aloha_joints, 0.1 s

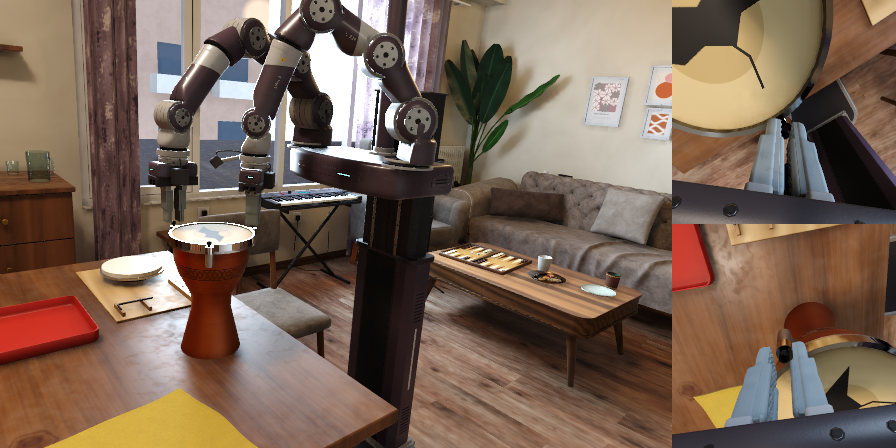R joints -11 40 24 76 1 39 -80, 514 -97 298, 1 1 -100, -100 -2 -1, 17. L joints -33 33 16 110 1 20 167, 360 -6 296, 0 -1 -100, -70 -71 1, 9. Torso joints 878. Base. Camera 945 935 575, -65 -72 -24, -75 65 8
[-0.574, 0.573, 0.287, 1.924, 0.019, 0.357, 2.921, 0.09, -0.197, 0.701, 0.422, 1.333, 0.011, 0.673, -1.401, 0.18, 0.878, 0.000, 0.000, 0.000]

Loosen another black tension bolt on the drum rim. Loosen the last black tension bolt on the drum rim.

[-0.574, 0.574, 0.287, 1.923, 0.019, 0.356, 2.921, 0.00, -0.197, 0.705, 0.423, 1.330, 0.011, 0.670, -1.406, 0.18, 0.878, 0.000, 0.000, 0.000]
